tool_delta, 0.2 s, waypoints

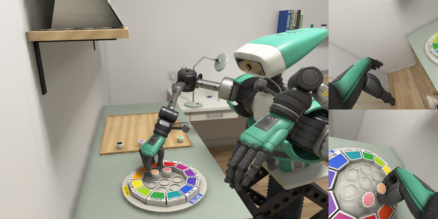R -51 531 855, 0 100 -1, -67 0 -74, 18, tips 15 24 124, 15 68 125, 7 45 63, -10 43 56, -22 42 51. L 185 315 496, 0 100 0, 91 0 42, 96, tips 15 12 123, 21 -106 124, 4 -106 125, -13 -107 122, -28 -104 102. Base. Camera 570, -1 32 95, 100 2 0

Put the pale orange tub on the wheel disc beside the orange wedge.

R501500502500500500497t500501500i500499500m500500500r500500500l500500500 L500500500 B500500500
